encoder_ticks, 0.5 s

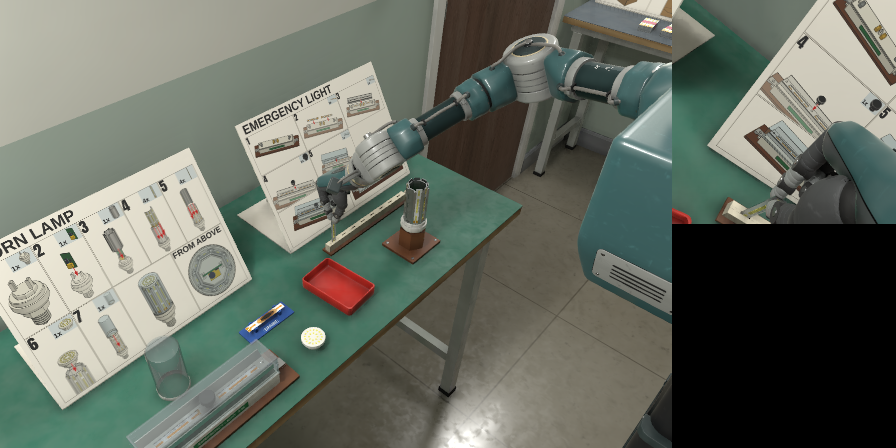R joints 78 20 -107 83 40 -58 86, 619 15 95, 0 1 -100, 100 0 0, 0, tips 15 39 124, 16 53 126, 6 44 74, -10 40 66, -21 39 59. Torso joints 789. Base. Camera -30 674 874, 53 -54 -66, -72 -70 0
2933,2277,831,2996,2501,1385,3025,0,15,39,124,16,53,126,6,44,74,-10,40,66,-21,39,59,789,0,0,2048

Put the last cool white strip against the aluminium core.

2984,2291,855,3071,2536,1251,3112,0,16,46,122,17,45,123,6,44,69,-10,40,61,-20,39,55,790,0,0,2048
